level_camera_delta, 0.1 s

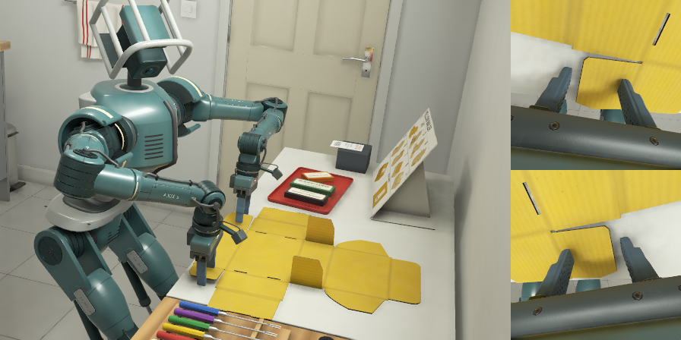R -46 790 1394, 3 99 16, -23 16 -96, 60. L 34 791 1735, -4 99 -15, -22 -15 -96, 60. Base. Camera 1609, 3 35 94, 100 -9 0

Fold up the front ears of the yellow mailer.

R501500503500500500500 L499500496
